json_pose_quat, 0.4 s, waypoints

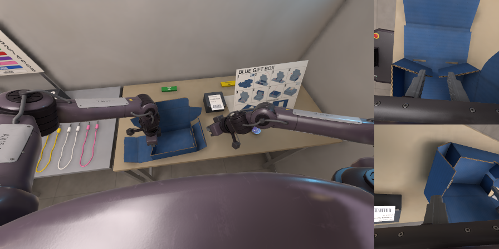R 430 -158 165, 40 37 -84, -44 88 18, 0. L 438 133 78, 2 14 -99, 100 7 3, 40. Base. Camera 119 -10 776, 49 -6 -87, -13 -99 0
{"right": {"position": [0.430, -0.158, 0.165], "rotation": [0.241, -0.194, 0.940, 0.146], "gripper": 0.000}, "left": {"position": [0.438, 0.133, 0.078], "rotation": [0.043, -0.679, -0.730, -0.059], "gripper": 0.040}, "base": [0.000, 0.000, 0.000]}

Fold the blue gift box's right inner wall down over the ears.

{"right": {"position": [0.483, -0.175, 0.119], "rotation": [0.249, 0.029, 0.928, 0.277]}, "left": {"position": [0.434, 0.133, 0.067], "rotation": [0.042, -0.680, -0.730, -0.057]}}
